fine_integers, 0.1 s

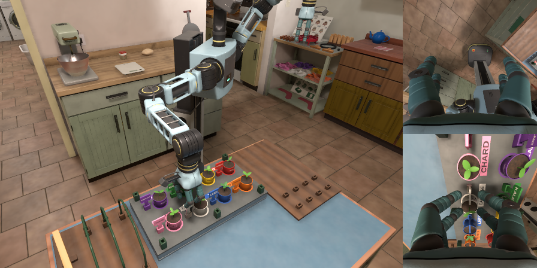R 189 -691 133, -2 1 -100, -81 58 2, 27, tips 19 -21 131, 19 21 131, -19 21 131, -19 -21 130. L 415 186 464, 0 0 -100, 0 -100 0, 112, tips 19 66 131, 19 -66 131, -19 -66 131, -19 66 131. Base. Camera 422 -1180 753, -30 77 -57, 93 37 1
18928,-69087,13313,14332,-27773,-269,2664,1857,-2139,13067,1857,2145,13113,-1857,2092,13064,-1857,-2099,13050,41483,18551,46407,-31409,-3,35,11170,1857,6610,13104,1857,-6608,13104,-1857,-6608,13104,-1857,6614,13101,0,0,0

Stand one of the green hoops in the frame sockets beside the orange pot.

18953,-69063,19197,14337,-27758,-316,2698,1857,-2185,13066,1857,2250,13108,-1857,2195,13059,-1857,-2203,13044,41471,18546,46429,-31411,0,43,11170,1857,6610,13104,1857,-6608,13104,-1857,-6608,13104,-1857,6614,13101,6,2,0
